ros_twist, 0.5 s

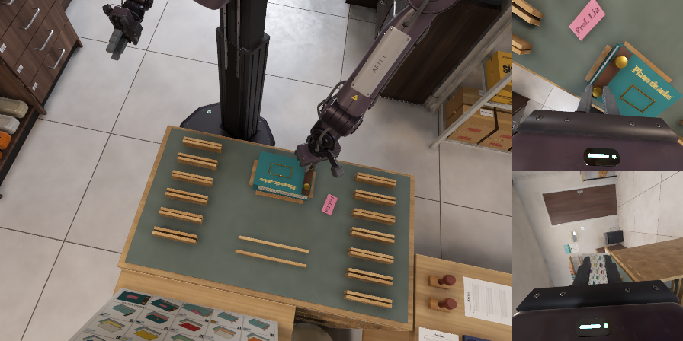R 288 -160 158, 90 41 -14, -15 0 -99, 26. L 145 495 71, 0 0 -100, 85 -52 0, 18. Base. Camera 604 609 988, -34 -22 -91, -65 76 6

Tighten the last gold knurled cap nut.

right_twist: {linear: {x: 0.000, y: 0.000, z: 0.000}, angular: {x: 0.00, y: 0.00, z: 0.00}}
right_gripper: {position: 0.026}
left_twist: {linear: {x: -0.001, y: 0.001, z: 0.000}, angular: {x: 0.00, y: 0.00, z: -1.96}}
left_gripper: {position: 0.000}
cmd_vel: {linear: {x: 0.000, y: 0.000}, angular: {z: 0.000}}
